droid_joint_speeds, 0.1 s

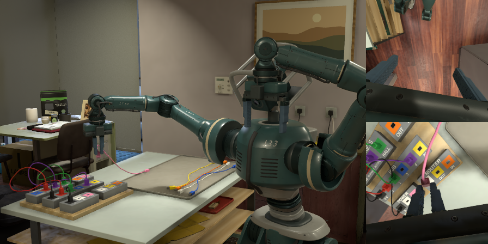R joints -2 111 -1 68 -72 95 86, 340 -650 203, -3 -4 -100, -96 29 1, 14. L joints 163 37 -115 96 -33 108 -125, 305 178 412, 0 0 -100, 0 100 0, 110. Torso joints 371. Base. Camera 1267 926 633, -65 -74 -17, -75 67 -1

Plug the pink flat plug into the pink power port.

[-0.52, 0.32, 0.27, 0.43, -0.16, -0.38, 0.09, 1.00, 0.00, 0.00, 0.00, 0.00, 0.00, 0.00, 0.00, 0.00, 0.000, 0.000, 0.000, 0.00]
